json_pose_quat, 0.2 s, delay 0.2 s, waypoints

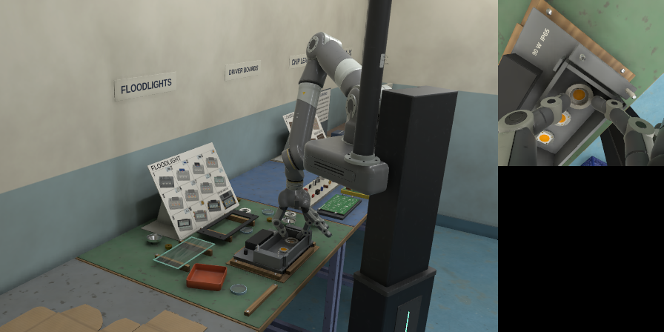R 327 19 70, -2 -2 -100, -55 -83 3, 30, tips 0 -28 176, 30 125 157, 0 25 178, -30 123 159. Base. Camera -852 1114 830, 76 -57 -31, -59 -81 4
{"arm": {"position": [0.327, 0.019, 0.070], "rotation": [0.014, 0.958, -0.287, -0.006], "gripper": 0.030, "thumb": [0.000, -0.028, 0.176], "index": [0.030, 0.125, 0.157], "middle": [0.000, 0.025, 0.178], "ring": [-0.030, 0.123, 0.159]}, "base": [0.000, 0.000, 0.000]}

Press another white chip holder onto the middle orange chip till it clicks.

{"arm": {"position": [0.331, 0.018, 0.099], "rotation": [0.015, 0.956, -0.292, -0.003], "gripper": 0.032, "thumb": [0.000, -0.030, 0.176], "index": [0.030, 0.125, 0.156], "middle": [0.000, 0.027, 0.178], "ring": [-0.030, 0.125, 0.156]}, "base": [-0.001, 0.000, 0.000]}
